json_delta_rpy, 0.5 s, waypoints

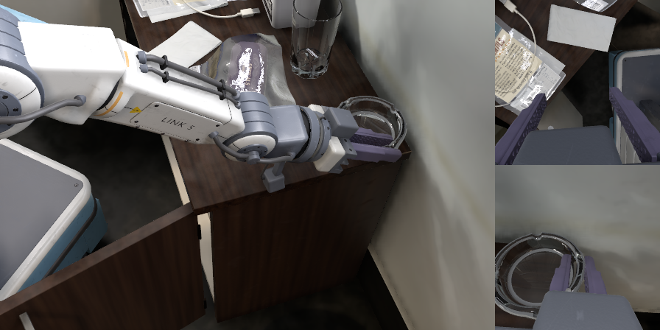R 803 383 472, 61 61 -50, 71 -71 0, 15. L 358 440 609, 0 0 -100, 0 -100 0, 80. Camera 840 -158 1126, -24 53 -81, 89 45 3

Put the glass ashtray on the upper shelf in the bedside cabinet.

{"right": {"position": {"x": -17.1, "y": -10.5, "z": 46.0}, "rotation": {"roll": 0.1, "pitch": -0.3, "yaw": 0.0}, "grip": 0.00}, "left": {"position": {"x": -0.3, "y": 0.0, "z": 0.9}}}
